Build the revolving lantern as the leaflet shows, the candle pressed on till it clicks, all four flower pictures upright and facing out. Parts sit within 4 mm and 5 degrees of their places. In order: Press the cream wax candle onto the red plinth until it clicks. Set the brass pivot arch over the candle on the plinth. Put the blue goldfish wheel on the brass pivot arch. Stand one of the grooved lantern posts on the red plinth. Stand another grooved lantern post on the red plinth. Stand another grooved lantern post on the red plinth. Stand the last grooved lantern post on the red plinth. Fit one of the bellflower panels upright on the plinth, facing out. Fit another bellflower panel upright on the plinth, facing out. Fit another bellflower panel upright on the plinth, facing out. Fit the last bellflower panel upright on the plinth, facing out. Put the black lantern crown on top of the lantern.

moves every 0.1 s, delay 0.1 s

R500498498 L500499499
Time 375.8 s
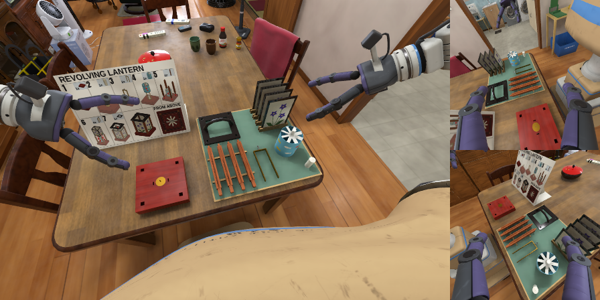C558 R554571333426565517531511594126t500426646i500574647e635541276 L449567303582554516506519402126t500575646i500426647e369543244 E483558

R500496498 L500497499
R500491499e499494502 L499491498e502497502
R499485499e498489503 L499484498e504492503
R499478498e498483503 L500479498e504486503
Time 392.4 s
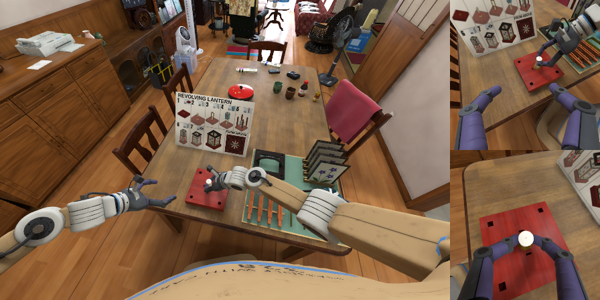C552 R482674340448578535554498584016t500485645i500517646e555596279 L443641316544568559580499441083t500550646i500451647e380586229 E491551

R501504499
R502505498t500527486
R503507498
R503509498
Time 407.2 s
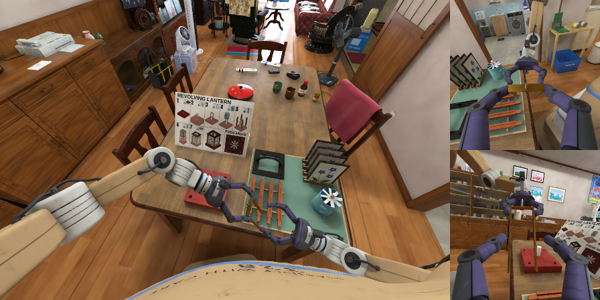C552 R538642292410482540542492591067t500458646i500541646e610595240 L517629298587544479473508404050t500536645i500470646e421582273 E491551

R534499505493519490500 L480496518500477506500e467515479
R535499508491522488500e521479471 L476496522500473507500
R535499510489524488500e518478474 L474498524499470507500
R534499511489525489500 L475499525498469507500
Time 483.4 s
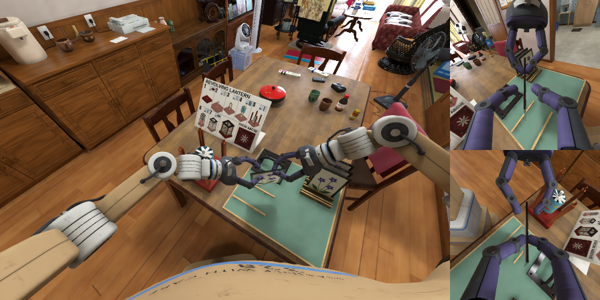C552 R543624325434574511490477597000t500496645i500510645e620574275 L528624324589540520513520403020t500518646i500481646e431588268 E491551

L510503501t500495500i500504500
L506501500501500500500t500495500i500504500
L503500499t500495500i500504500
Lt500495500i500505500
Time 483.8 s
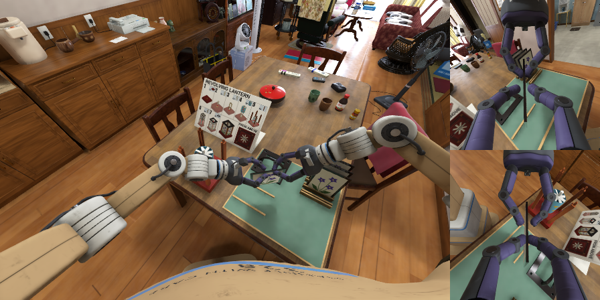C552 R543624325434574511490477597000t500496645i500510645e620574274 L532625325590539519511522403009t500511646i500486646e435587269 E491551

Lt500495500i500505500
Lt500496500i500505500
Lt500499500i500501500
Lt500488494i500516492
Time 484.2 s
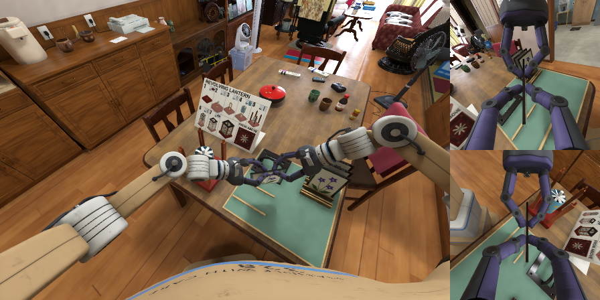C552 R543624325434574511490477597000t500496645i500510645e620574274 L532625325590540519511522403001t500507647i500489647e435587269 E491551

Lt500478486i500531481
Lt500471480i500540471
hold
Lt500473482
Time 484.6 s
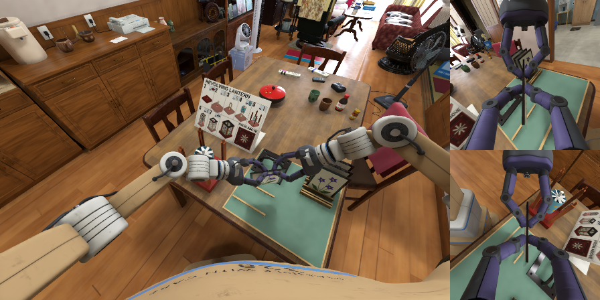C552 R543624325434574511490477597000t500496645i500510645e620574274 L532625325590540519511522403000t500505645i500491646e435587269 E491551

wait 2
Rt500513493i500478489
R500497498t500499500i500499500
R501493497t500498500i500502500
R503488496501499500500t500497500i500504500e507489501 L498497499
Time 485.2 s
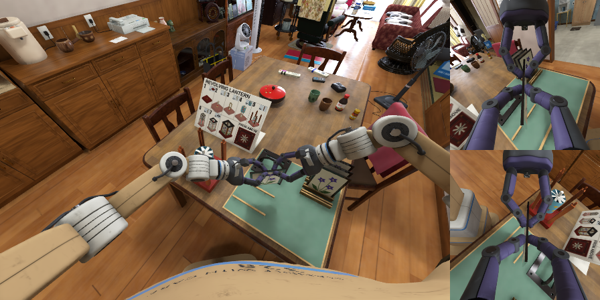C552 R543623325434574511490477597002t500494645i500512646e620574274 L532625325590540519512522403000t500505645i500491646e435587269 E491551

R508479496505495499500t500490500i500507500e513480500 L498494499500498500500
R514472496510491498500t500489500i500508500e516476498 L497489500499496500500
R522469499516485497500i500505500 L493481502498493501500
R528471503521479496500t500497501i500500501 L488474505497489501500
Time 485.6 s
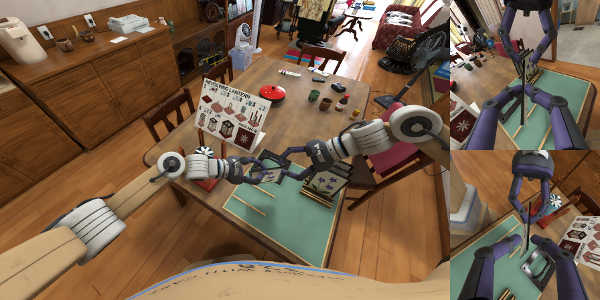C552 R549613324434574513477464590020t500483645i500519646e627564273 L531621326588541524517520404000t500505645i500491646e433588267 E491551

R532480511526473496500 L481467510497485502500
R535490520530470497500i500498500 L476462513496482502500e486502498
R537502526532470498500 L470461518495480502500
R539511529533470498500 L466462522494478502500
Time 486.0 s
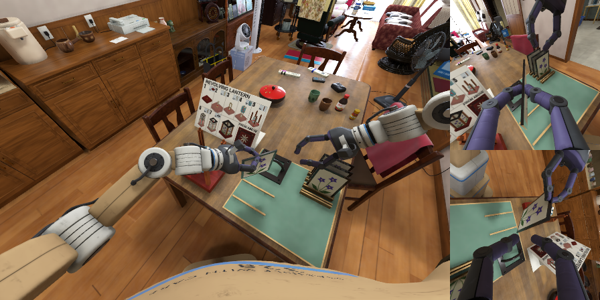C552 R564608333431571516445435552019t500482646i500518647e631557271 L521607333578545543540515410000t500505645i500491646e426590265 E491551

R541520528533471497500 L463465524494478501500
R541525525534472496500 L460468526494478501500
R541530519535474494500 L458472527494478501500
R541532513535476493500 L459475527495479501500
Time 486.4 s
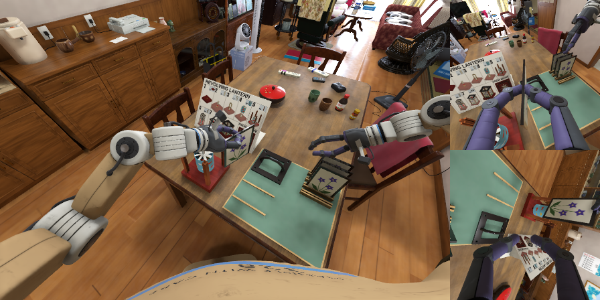C552 R582619344426565520433427490019t500482646i500517646e627557277 L503594344561551561567508426000t500505645i500491646e424587268 E491551

R542533505535477490500 L463483524495481500500
R543532498536478487500 L467489521495483500500
R541531488535480485500 L475496515496487500500e498492507
R538529480534482483500 L482500510497490500500
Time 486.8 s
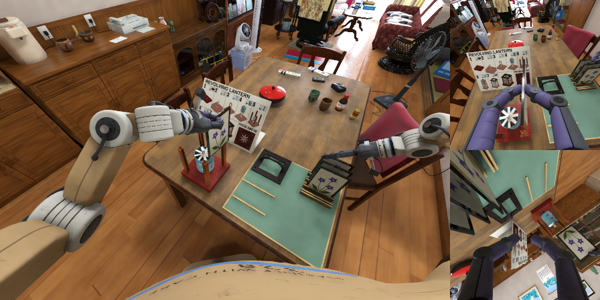C552 R600633344428563530436456437019t500482646i500517646e625558279 L490590353545555570583504444000t500505645i500491646e423583271 E491551

R532524476529485484500 L489502505
R525518477524488486500 L495502501500498500500
R516511482517492490500
R508505487510496493500 L499500499
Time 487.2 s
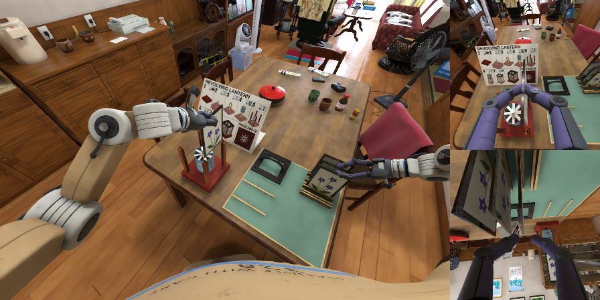C552 R612641337434564540445495417019t500482646i500517646e631560268 L486591356541556572586503448000t500505645i500491646e422583272 E491551

R503501493
hold
hold
hold
hold
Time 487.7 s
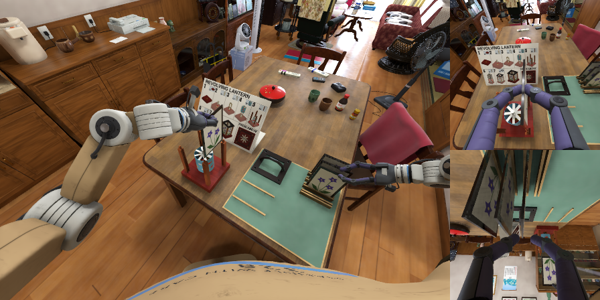C552 R613642335436564541446499416019t500482646i500517646e632560266 L487591356541556572586503448000t500505645i500491646e422583272 E491551

hold
L499498497
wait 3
L499500498
L498502498501500499500
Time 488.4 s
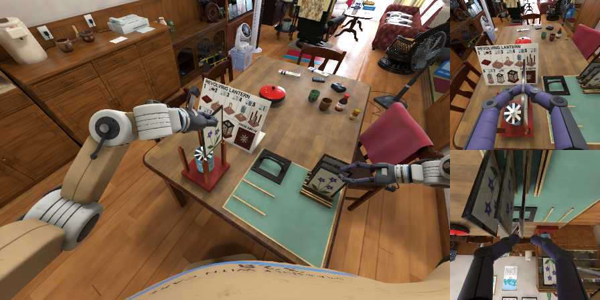C552 R613642335436564541446499416019t500482646i500517646e632560266 L487591355541556572586503448000t500505645i500491646e422583271 E491551

L498504498
L498504498
L499504499
L499504499
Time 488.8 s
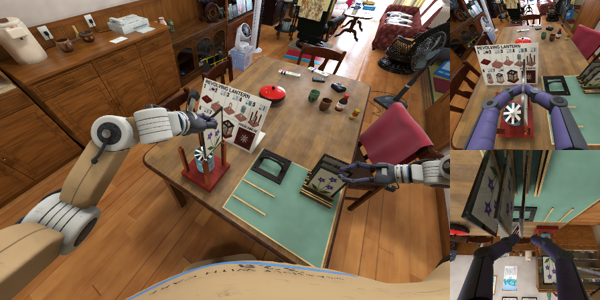C552 R613642335436564541446499416019t500482646i500517646e632560266 L486594355542555572586503448000t500505645i500491646e421585270 E491551

L499504498t500474483i500540471
L499504498
L499504498500500499500
L499504498
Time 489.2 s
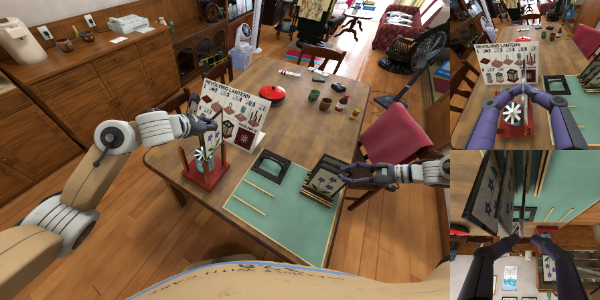C552 R613642335436564541446499416019t500482646i500517646e632560266 L486596355542555572586502448000t500505645i500491646e420586269 E491551

L499503499
L499503499
L499503498
L498503498
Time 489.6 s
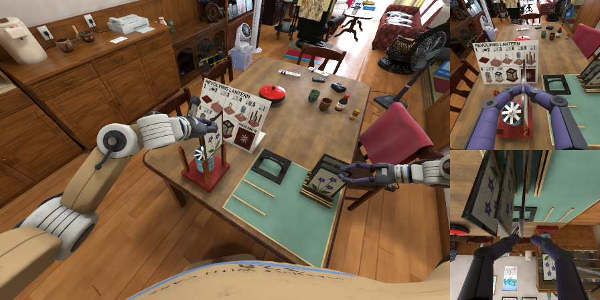C552 R613642335436564541446499416019t500482646i500517646e632560266 L487598355542555572586502448000t500505645i500491646e420586268 E491551

L498502499
hold
hold
hold
L500503498
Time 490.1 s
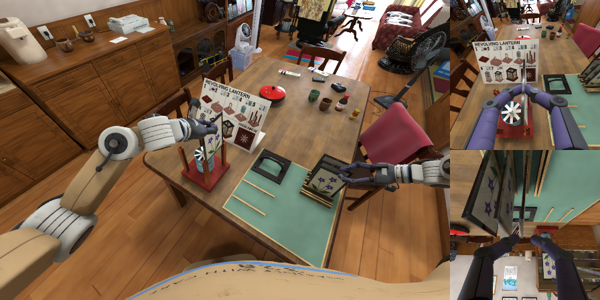C552 R613642335436564541446499416019t500482646i500517646e632560266 L486599355542555572586502448000t500505645i500491646e419587268 E491551

L499509498
L499519498
L499527498e495505494
L499534498e495506493
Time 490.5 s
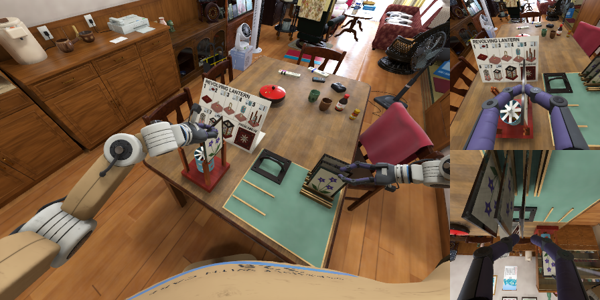C552 R613642335436564541446499416019t500482646i500517646e632560266 L487607355542556572586502448000t500505645i500491646e418589265 E491551

L498537499e498506492
L499539498e501507492
R499498498501500500500 L499538498e504507493
L499537498e506506494
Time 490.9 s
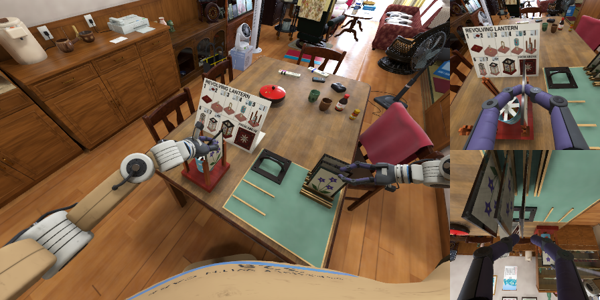C552 R613642335436564541446500416019t500482646i500517646e632560265 L486624355542555572586502448000t500505645i500491646e417592262 E491551

L499536498e508504496
L499532498
L499525498
L499518498
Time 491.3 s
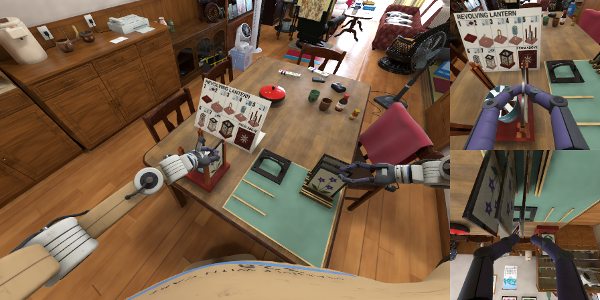C552 R613642335436564542446500416019t500482646i500517646e632560266 L486638355542555572586502448000t500505645i500491646e420594260 E491551

L499511499
L499505499
L499502499
hold
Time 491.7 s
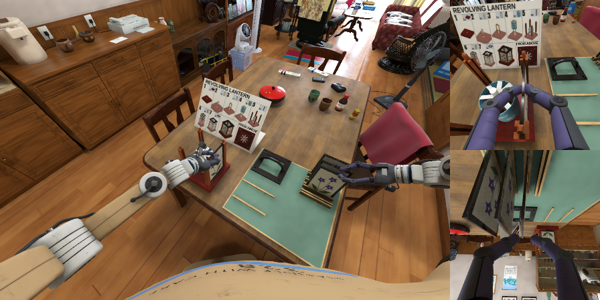C552 R613642335436564542446500416019t500482646i500517646e632560266 L486642355542555572586502448000t500505645i500491646e422594260 E491551

hold
hold
R495505501t500505500i500496500
R492511504
R491512505t500505500i500495500
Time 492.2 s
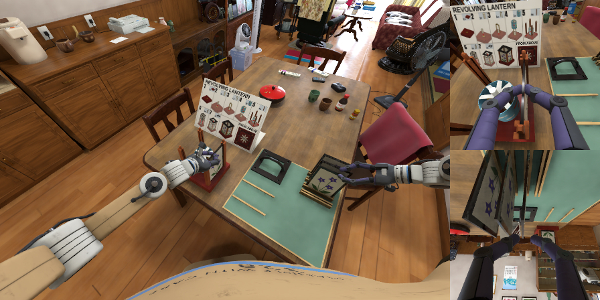C552 R612644336435564542446500416014t500485646i500516646e630563268 L486642355542555572586502448000t500505645i500491646e422594260 E491551

R493510504t500505500i500495500
Rt500505500i500495500
R497500499t500505500i500495500
Rt500505500i500495500
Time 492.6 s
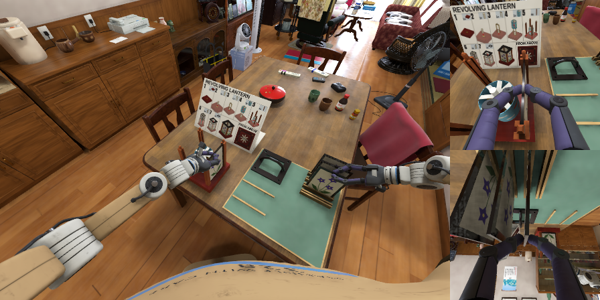C552 R611648338435564542446500416003t500491646i500510647e628565270 L486642355542555572586502448000t500505645i500491646e422594259 E491551

Rt500506497i500492496
Rt500516491i500476486
Rt500525483i500463474
Rt500527481i500461471
Rt500527482i500461471 Li500540470
hold
Rt500526483
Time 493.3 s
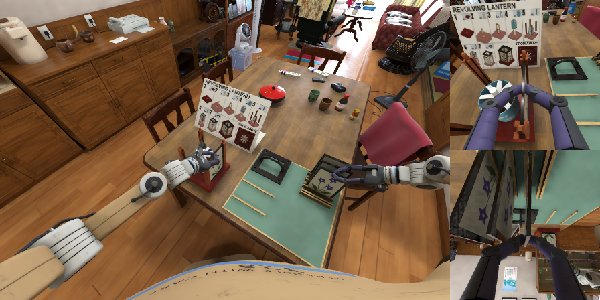C552 R610648338435564542446500416000t500495645i500508646e628565270 L486642355542555572586502448000t500505645i500491646e422594260 E491551

R499497498 Lt500480488i500532479
R499493498 L499498498t500493497i500512495
R498488498 L499497497t500501500i500499500
R495481495 L497493496t500503500i500497500
R491475493 L495488494501501500500t500504500i500496500
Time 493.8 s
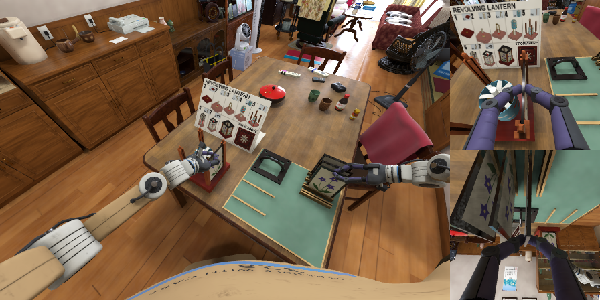C552 R610644338436564542446500416000t500495645i500508646e630562267 L486641355542555572586502448002t500507646i500489646e421594259 E491551

R483470495499500502500 L489479490502504501500t500510500i500493500
R474470499497500504500 L482471488502508502500t500508500i500495500
R464474504496500506500 L474465488503513502500i500498500e460487502
R457478509495500508500 L466462487504518503500e453479505
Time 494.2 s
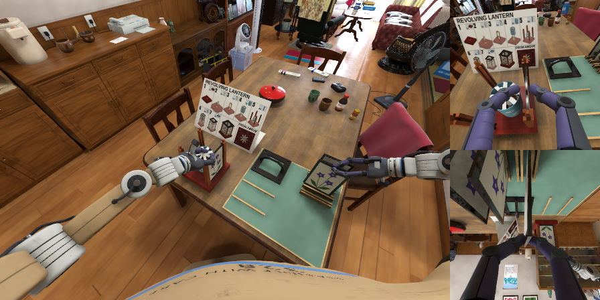C552 R600633338433563539445494416000t500495645i500508646e634556263 L479630351548554569580506440016t500516646i500483646e409592258 E491551

R451481513494501508500 L458470484503522502500e452473504
R448482516493501508500 L454480482500524501500
R448481515493501507500 L452495481498523499500
R448479514494501506500 L452508481496520498500
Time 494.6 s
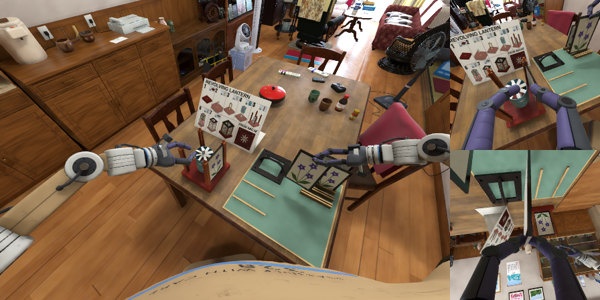C552 R579626344427559534446480419000t500495645i500508646e631560268 L462622343566554552557509418016t500517646i500484646e391582257 E491551

R449477512495501505500 L459516482495515497500
R448476510495501505500 L467518485495511497500
R447475509495501504500 L477515489496507497500
R448475508496500503500 L487509493497504498500
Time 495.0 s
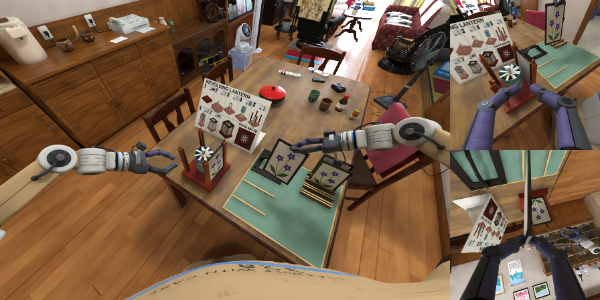C552 R557617349423556531446470422000t500495645i500508646e626565275 L449630337576554537543502410016t500517646i500484646e387577258 E491551

R448474507497500502500 L494504496
R449474505498501501500
R447473503498501501500
R448474502
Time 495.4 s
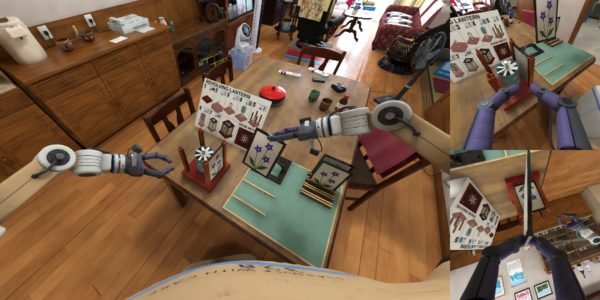C552 R535606352422556529446465423000t500495645i500508646e617568284 L447631336577554535541500409016t500517646i500484646e387576259 E491551

R448475502500500499500
R447475501
R447475500501500498500
R446476498503499496500
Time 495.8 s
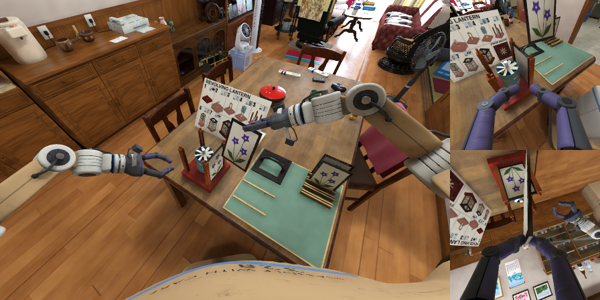C552 R512596353423557529446466423000t500495645i500508646e604568295 L447631336577554535541500409016t500517646i500484646e387576258 E491551

R446478498505499495500
R446480498506498494500
R445483499507497493500
R445486499509497492500
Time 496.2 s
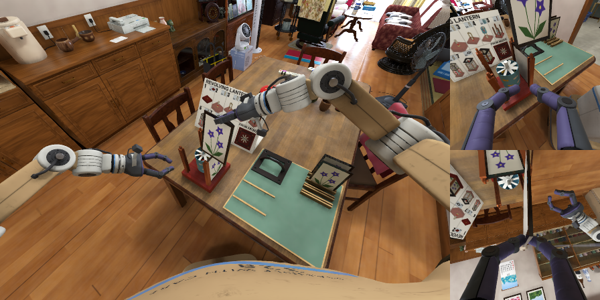C552 R489588353427561532446478419000t500495645i500508646e584563306 L447631336577554535541500409016t500517646i500484646e387576258 E491551

R451493499510497492500
R458499500510496493500
R468504500509496494500
R479506500507497495500
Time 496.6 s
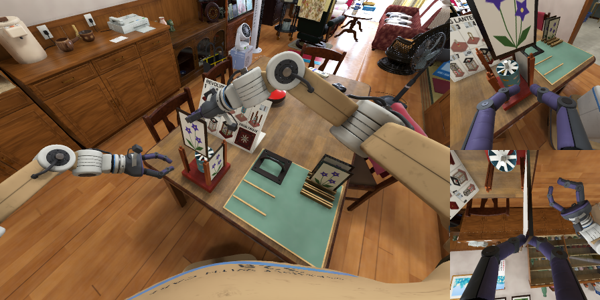C552 R470588353432564536449495414000t500495645i500508646e567558309 L447631336577554535541500409016t500517646i500484646e387576258 E491551

R489507500
R496506499
hold
hold
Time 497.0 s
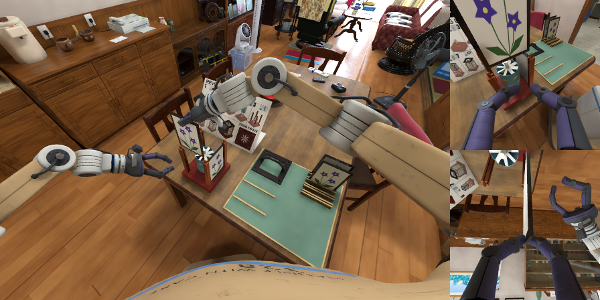C552 R467591353433564537450499413000t500495645i500508646e564558309 L447631336577554535541500409016t500517646i500484646e387576258 E491551

R502499499501500500500
Rt500525484i500460471
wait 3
R503498499
R504499499 L503498499
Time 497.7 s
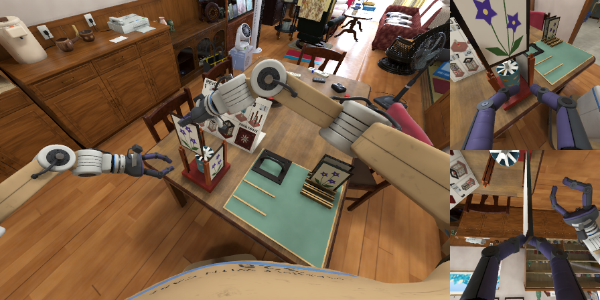C552 R467591353433564538450499413000t500495645i500508646e564559309 L447631336577554535541500409016t500517646i500484646e387576258 E491551

R504499499
hold
hold
hold
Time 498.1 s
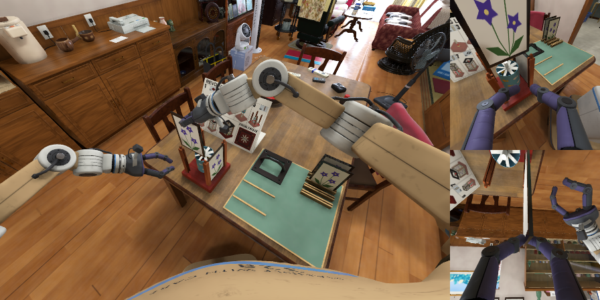C552 R468591354433564538450499413000t500495645i500508646e565559309 L448631336577554535541500409016t500517646i500484646e387576258 E491551

R501500498499501500500
R501503498498501501500
R502504498498501501500
R502504499
R502504499
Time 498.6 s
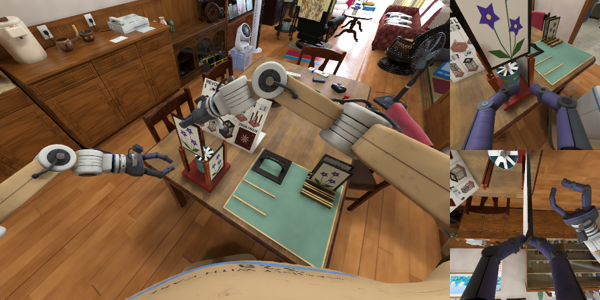C552 R468593353433565537449497414000t500495645i500508646e565560309 L448631336577554535541500409016t500517646i500484646e387576258 E491551

R501505499
R502505499
R501504498
R502504498
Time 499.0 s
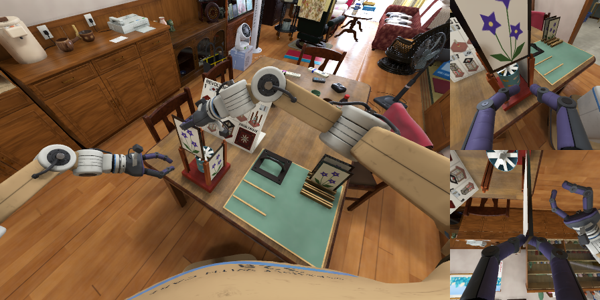C552 R468595354433565537449497414000t500495645i500508646e565561308 L448631336577554535541500409016t500517646i500484646e387576258 E491551

R501503499
R502503499
R501503498
R502503498
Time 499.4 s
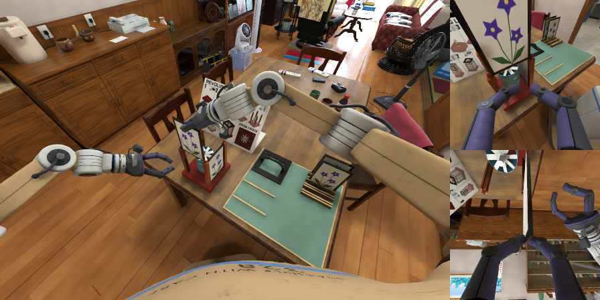C552 R468597353433565537449497414000t500495645i500508646e565563308 L448631336577554535541500409016t500517646i500484646e387576258 E491551

R501503499i500460470
hold
hold
R502499498
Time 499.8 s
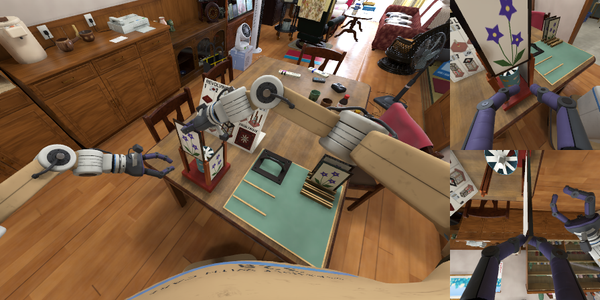C552 R467599354433565537449497414000t500495645i500508646e565563307 L448631336577554535541500409016t500517646i500484646e387576258 E491551

hold
hold
R501502499
R501507499
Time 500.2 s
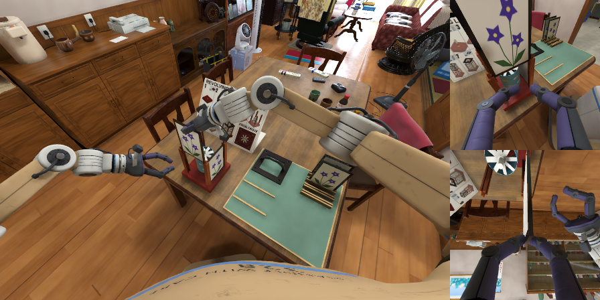C552 R468599353433564537449497414000t500495645i500508646e565564307 L448631336577554535541500409016t500517646i500484646e387576258 E491551

R501516499
R502526499
R502533498
R502536498
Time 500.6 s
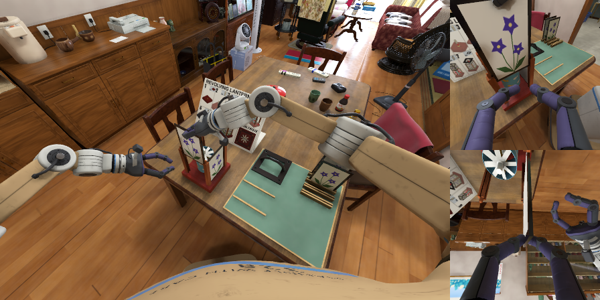C552 R468608354433565537449497414000t500495645i500508646e566569305 L448631336577554535541500409016t500517646i500484646e387576259 E491551

R501538498
R501537499
R502538499
R502537498
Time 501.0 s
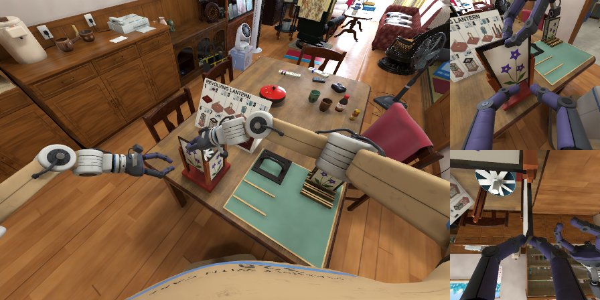C552 R467625354433565537449497414000t500495645i500508646e564575301 L448631336577554535541500409016t500517646i500484646e387576259 E491551

R502533498
R502525499
R501519498
R501512498
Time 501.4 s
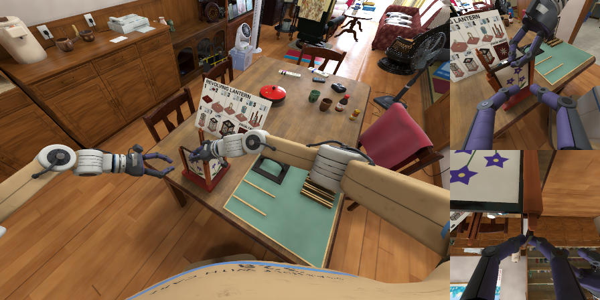C552 R468639354433565537449497414000t500495645i500508646e561579298 L448631336577554535541500409016t500517646i500484646e387576259 E491551

R502507499
R501503498
R501500498
hold
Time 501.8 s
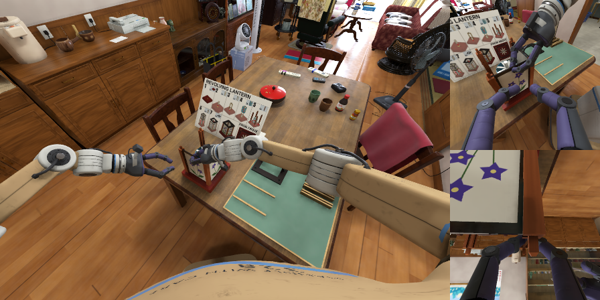C552 R468642353433564537449497414000t500495645i500508646e560580297 L448631336577554535541500409016t500517646i500484646e388576259 E491551

R502499499
hold
Rt500522487i500464475
Rt500509496i500483492
R502498498t500499500i500501500
R504495498t500497500i500503500
R506491498500501501500t500496500i500504500
